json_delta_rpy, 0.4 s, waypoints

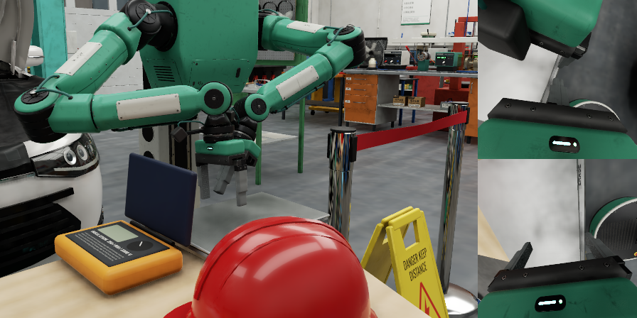R 500 -335 806, 10 -1 -99, -99 5 -10, 110. L 437 -284 801, 8 -58 -81, -99 -13 -1, 0. Camera 1227 -1020 1109, -69 69 -22, 71 70 0

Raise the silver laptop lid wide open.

{"right": {"position": {"x": -0.5, "y": -0.3, "z": -8.5}, "rotation": {"roll": 0.1, "pitch": 0.0, "yaw": -0.7}}, "left": {"position": {"x": 1.6, "y": 5.0, "z": -7.7}, "rotation": {"roll": -0.4, "pitch": 0.3, "yaw": -0.7}}}
